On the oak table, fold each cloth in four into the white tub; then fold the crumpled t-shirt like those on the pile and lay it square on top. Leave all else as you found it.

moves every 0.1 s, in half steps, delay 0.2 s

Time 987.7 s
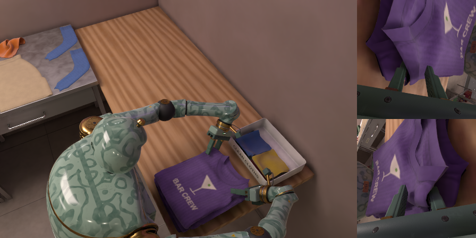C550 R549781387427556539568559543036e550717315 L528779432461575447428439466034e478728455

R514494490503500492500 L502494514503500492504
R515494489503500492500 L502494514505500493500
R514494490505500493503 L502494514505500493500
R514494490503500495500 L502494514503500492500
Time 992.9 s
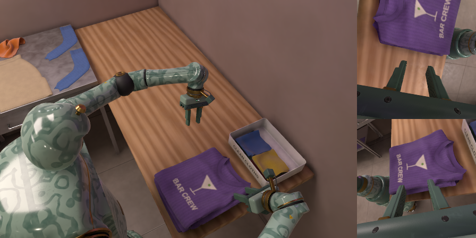C550 R546737363450569551583522552042e524682284 L508736442493593463413476458038e440691457

B439500500
B446500500
B454500500
B466500500
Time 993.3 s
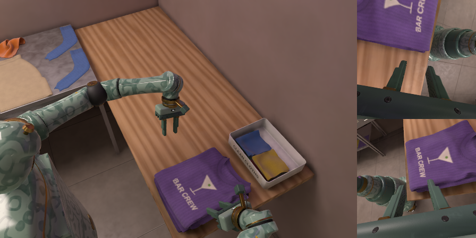C550 R522736350450570552583521552042e501682271 L484735429493593463413477458038e416691445

B479500499
hold
hold
hold
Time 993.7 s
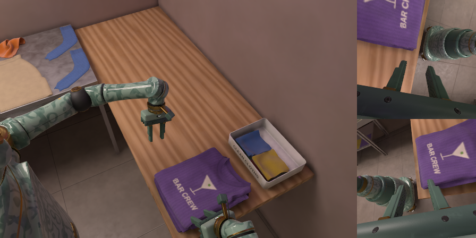C550 R509736343450570552583521551042e487682264 L470735421493593463412477458038e403691438

hold
hold
hold
hold
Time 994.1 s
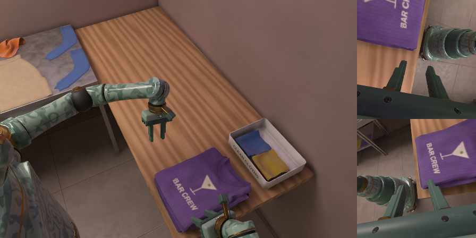C550 R509737343450570552583522551042e487682264 L471735421493593463413476458038e403691438

hold
hold
hold
hold
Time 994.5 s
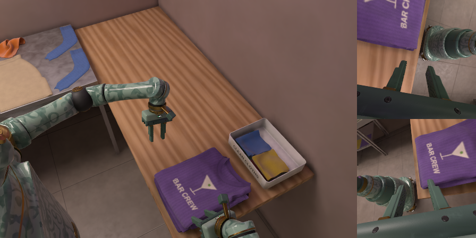C550 R509737343450570552583522551042e487682264 L471735422493593463413476458038e403691438

hold
hold
hold
hold
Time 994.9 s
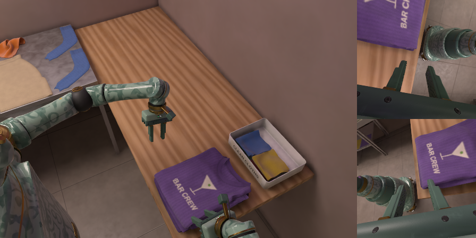C550 R509737343450570552583522551042e487682264 L471735422493593463413476458038e403691438

hold
hold
hold
hold
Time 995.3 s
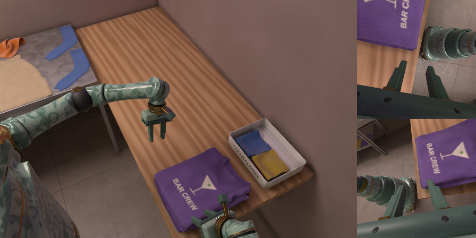C550 R509737343450570552583522551042e487682264 L471735422493593463413476458038e403691438

done
